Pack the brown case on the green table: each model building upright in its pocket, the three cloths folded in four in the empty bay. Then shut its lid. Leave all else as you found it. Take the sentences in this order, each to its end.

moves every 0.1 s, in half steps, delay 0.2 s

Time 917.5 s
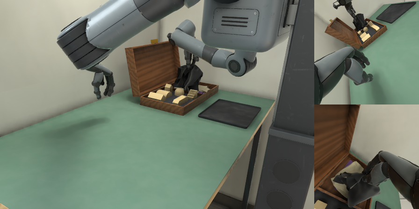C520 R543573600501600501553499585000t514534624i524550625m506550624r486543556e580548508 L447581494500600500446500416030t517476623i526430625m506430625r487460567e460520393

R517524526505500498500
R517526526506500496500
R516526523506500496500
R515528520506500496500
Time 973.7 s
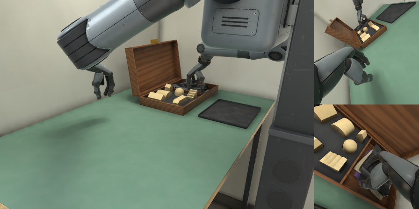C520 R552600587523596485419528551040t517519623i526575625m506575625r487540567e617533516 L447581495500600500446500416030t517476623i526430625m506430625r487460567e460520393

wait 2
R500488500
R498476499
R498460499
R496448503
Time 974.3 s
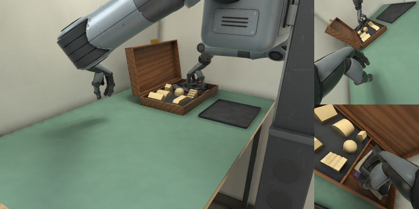C520 R552598587523596485419528551040t517519623i526575625m506575625r487540567e618533516 L447581495500600500446500416030t517476623i526430625m506430625r487460567e460520393

R496442514503500504500
R493442523506500507500
R492446532506500510500
R489448537507500512500
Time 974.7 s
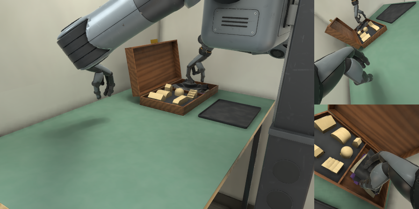C520 R552587589521597486418525552040t517519623i526575625m506575625r487540567e619531517 L447581494500600500446500416030t517476623i526430625m506430625r487460567e460520393

R490448540507500512500
R491448538507500512500
R491448538507500512500
R491448538507500512500
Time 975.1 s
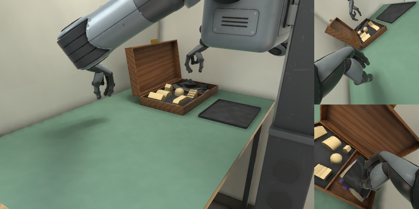C520 R549576597513599492416515553040t517519623i526575625m506575625r487540567e619529520 L447581495500600500446500416030t517476623i526430625m506430625r487460567e460520393

R491450538507500512500
R493456534508500511500
R494464528507500508500
R496476518504500506500
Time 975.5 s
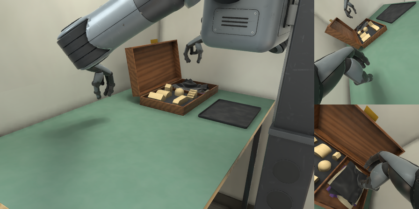C520 R547565606504600497416504553040t517519623i526575625m506575625r487540567e618527524 L447581495500600500446500416030t517476623i526430625m506430625r487460567e460520393

R498488508
hold
hold
R495490497
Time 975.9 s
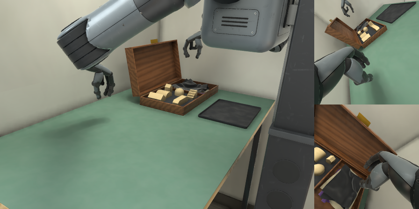C520 R546560609500600500415500553040t517519623i526575625m506575625r487540567e616526526 L447581495500600500446500416030t517476623i526430625m506430625r487460567e460520393

R486476496
R478460494
R472450494
R468442494
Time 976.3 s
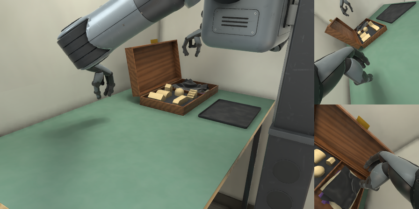C520 R544557609500600500415500553040t517519623i526575625m506575625r487540567e616526526 L447581495500600500446500416030t517476623i526430625m506430625r487460567e460520393

R466440493
R464438492
R464440492
R459446494
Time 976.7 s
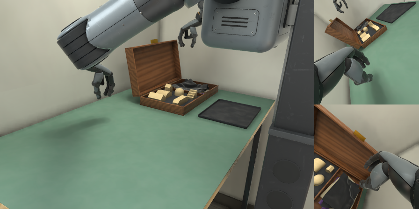C520 R537545607500600500415500553040t517519623i526575625m506575625r487540567e614523531 L447581495500600500446500416030t517476623i526430625m506430625r487460567e460520393

R452456495
R444462498
R438470500
R438474500
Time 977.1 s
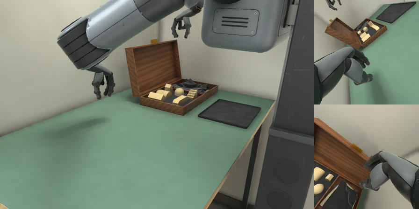C520 R528534606500600500415500553040t517519623i526575625m506575625r487540567e609519537 L447581494500600500446500416030t517476623i526430625m506430625r487460567e460520393

R443476500
R456480499502502501500
R471486500
R487492500
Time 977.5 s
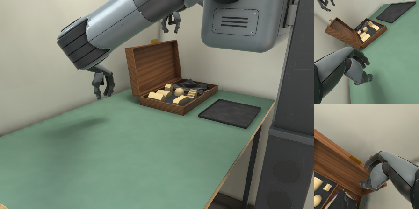C520 R514528606500600500415501553040t517519623i526575625m506575625r487540567e600515543 L447581495500600500446500416030t517476623i526430625m506430625r487460567e460520393

hold
hold
hold
R487502499498500499500t500503500i500497500m500497500
R473506496497500496500t500508500i499492500m500491500
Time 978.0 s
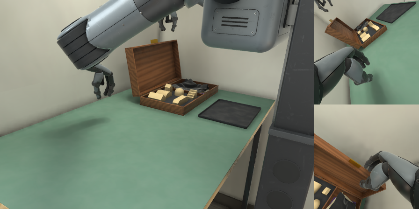C520 R512527606500600500416500554040t517519623i526575625m506575625r487540567e597514544 L447581495500600500446500416030t517476623i526430625m506430625r487460567e460520393

R461508497496498494500t500502500i500497500m500498500
R453510498494500493500t500507499i500497499m500497499r500500499
R451514497494500493500t500500501i500498500m500497500r500501500
R454518498495500491500t500503500i500496500m500495500
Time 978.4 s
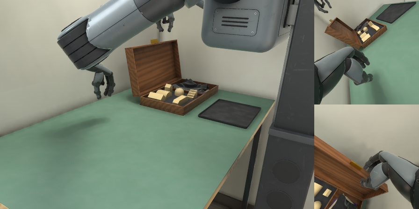C520 R507528606503600498415503553030t517524623i526570625m506569625r487540567e593513546 L447581495500600500446500416030t517476623i526430625m506430625r487460567e460520393

R461526499497500492500t500502500m500496500r500500501
R464532496496500494500t500505500i500496500m500497500
R472530498497500496500t501509498i500497499m500496498r500500499
R480522500499500497500t500500501i500499500m500499500r500500499
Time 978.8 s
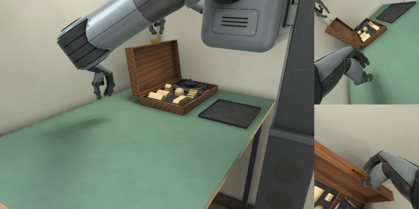C520 R497532605509599494416511553024t517526623i525567624m506566625r487541567e582511548 L447581494500600500446500416030t517476623i526430625m506430625r487460567e460520393

R489512499t500502500i500499500m500498500
Rt500509498i500495499m500496499r500500498
Rt500502500i500501500m500499500r500500501
Rt500497501i500501501m500502501r500500501
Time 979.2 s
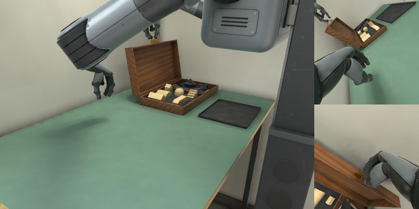C520 R492537605512599493416514552018t517530623i525565624m506564624r487540566e578512548 L447581495500600500446500416030t517476623i526430625m506430625r487460567e460520393

Ri500502501
hold
R500502500498500499500
R500504500495500496500
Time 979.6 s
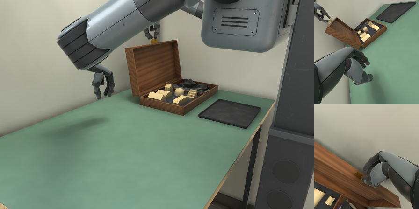C520 R492537605512599493416514552017t517531624i525565625m506563625r487540567e578512548 L447581495500600500446500416030t517476623i526430625m506430625r487460567e460520393

R500506500494500493500
R503508499495500491500
R503506499496500494500
hold
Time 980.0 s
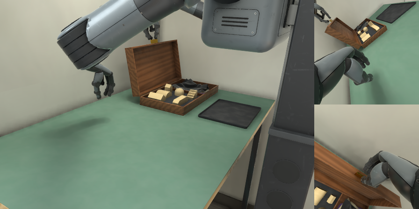C520 R492538605515598490416518552018t517530624i525564625m506564625r487540567e576511548 L447581495500600500446500416030t517476623i526430625m506430625r487460567e460520393

hold
hold
R500500500
hold
R500502500
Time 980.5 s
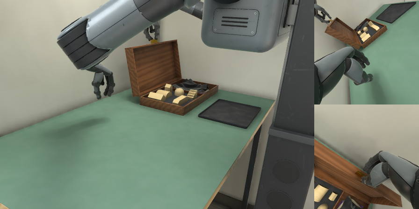C520 R492539604517598489417521552018t517530624i525564625m506564625r487540567e575510548 L447581495500600500446500416030t517476623i526430625m506430625r487460567e460520393

R501506498
R501508498
R503506499
R503506499
R501506498
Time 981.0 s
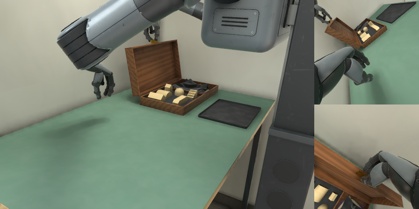C520 R493540604517598489417521552018t517530624i525564625m506564625r487540567e575511548 L447581495500600500446500416030t517476623i526430625m506430625r487460567e460520393

R501506498
R501506498
R501506498
R501506498
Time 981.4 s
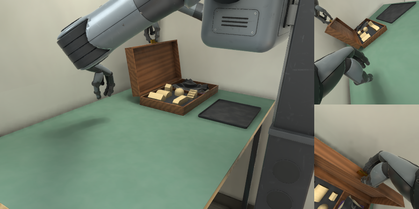C520 R493541604517598489417521552018t517530624i525564625m506564625r487540567e576511548 L447581495500600500446500416030t517476623i526430625m506430625r487460567e460520393

R503506499
R500500500
hold
hold
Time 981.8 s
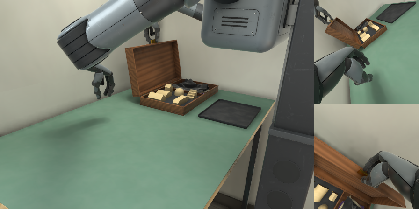C520 R493542604517598489417520552018t517530624i525564625m506564625r487540567e576512547 L447581494500600500446500416030t517476623i526430625m506430625r487460567e460520393

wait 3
R503498499
R505498498502502501500
R505498498503502504500
R505498498505500504500
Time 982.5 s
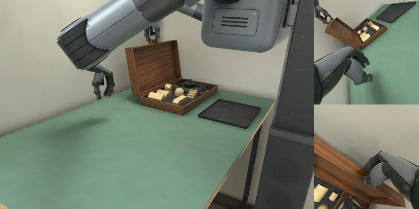C520 R493542604517598489417520552018t517529624i525564625m506564625r487540567e576512548 L447581495500600500446500416030t517476623i526430625m506430625r487460567e460520393

R506496496505500504500
R507496494504500506500
R507496494505500509500
R509496495505500509500
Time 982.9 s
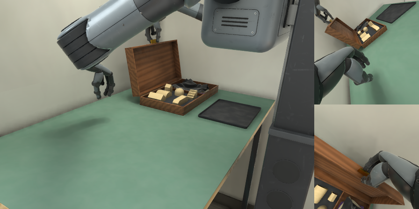C520 R494542603514599492417516553018t517529624i525564625m506564625r487540567e579513547 L447581495500600500446500416030t517476623i526430625m506430625r487460567e460520393

R512496493506500510500
R517494488506500510500
R523494484506500510500m500499499
R526494481508500511500
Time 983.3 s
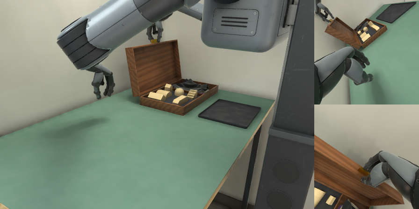C520 R496541602506600496416508554019t517529624i525564625m506565625r487540567e585516545 L447581495500600500446500416030t517476623i526430625m506430625r487460567e460520393

R526494481508498511500
R525496481506498511500
R524498482506500511500m500498500
R524498482506500511500
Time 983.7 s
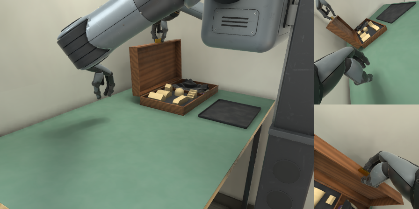C520 R502539599498600502416497553019t517529624i525564625m506565625r487540567e594519542 L447581495500600500446500416030t517476623i526430625m506430625r487460567e460520393

R526498481506500510500
R526500481508500511500
R526502481507500512500m500499499
R526502483506498511500
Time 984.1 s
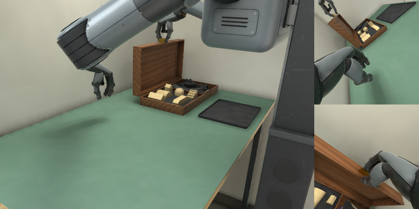C520 R507539596490599507416487553019t517529624i525564625m506564625r487540567e603523536 L447581495500600500446500416030t517476623i526430625m506430625r487460567e460520393

R526502483506498511500
R524502482506500511500
R525504481506500510500
R526504483508500511500
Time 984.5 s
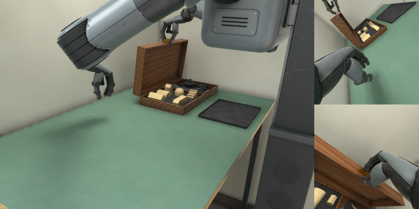C520 R513539592480597513418477552018t517529624i525564625m506564624r487540567e611527528 L447581495500600500446500416030t517476623i526430625m506430625r487460567e460520393

R526506483507500512500
R526506483506500511500
R524506482506500511500
R524506482507500512500m500500501
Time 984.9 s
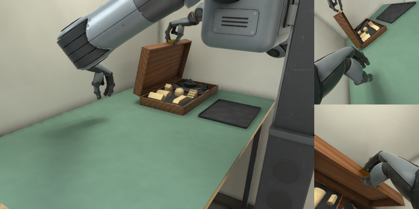C520 R518540589472594518420467551018t517529624i525564625m506564624r487540567e618531519 L447581494500600500446500416030t517476623i526430625m506430625r487460567e460520393

R524510482508498511500
R526510483506498510500
R526510483506500511500
R523510484507500512500
